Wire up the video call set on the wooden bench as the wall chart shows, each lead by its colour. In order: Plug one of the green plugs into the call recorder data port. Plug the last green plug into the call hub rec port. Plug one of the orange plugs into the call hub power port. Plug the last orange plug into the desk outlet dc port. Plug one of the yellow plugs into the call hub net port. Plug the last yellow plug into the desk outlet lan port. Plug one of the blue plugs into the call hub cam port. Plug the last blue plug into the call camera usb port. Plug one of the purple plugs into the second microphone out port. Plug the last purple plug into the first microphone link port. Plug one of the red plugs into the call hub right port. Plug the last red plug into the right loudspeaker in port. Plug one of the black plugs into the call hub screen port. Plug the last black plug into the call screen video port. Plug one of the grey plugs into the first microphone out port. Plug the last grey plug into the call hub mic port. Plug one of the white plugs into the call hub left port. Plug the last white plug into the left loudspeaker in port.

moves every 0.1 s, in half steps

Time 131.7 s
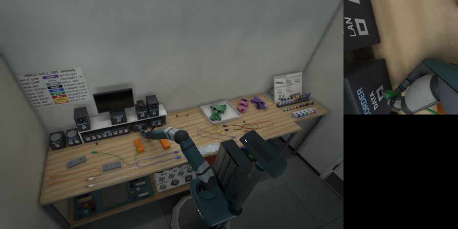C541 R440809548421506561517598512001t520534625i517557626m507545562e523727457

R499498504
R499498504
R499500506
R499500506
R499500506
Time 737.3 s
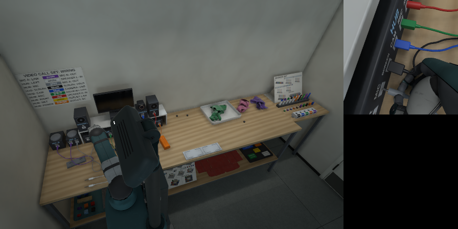C541 R343811516425558531564575515001t518534607i519555608m507545562e399703435

hold
hold
Rt502513493i502488493m500500501
R493498507t502517490i503484490
R491498509
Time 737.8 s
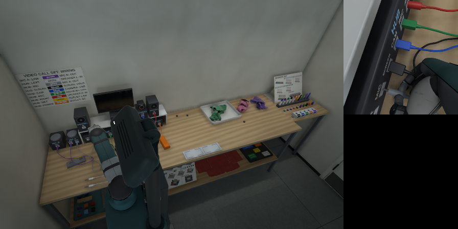C541 R342811516425558531564575515001t517535606i519555608m507545563e399704435

R490498512
R490498514
R490498514
R490498514500500500500
R490498514
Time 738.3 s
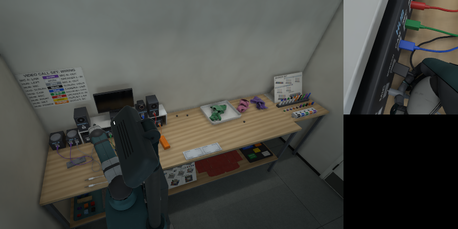C541 R342811518425558531564575515000t517535606i519555608m507545563e399706435

R490496516
R488496516
R488498516
R488498516
hold
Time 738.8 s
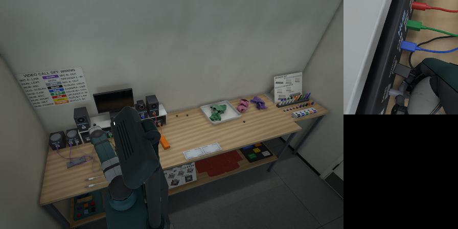C541 R342811519425558532564575514000t516535606i519555608m507545563e399707436

hold
hold
hold
hold
R493498505m500500499
R494498501t504514492i503487491m500500501
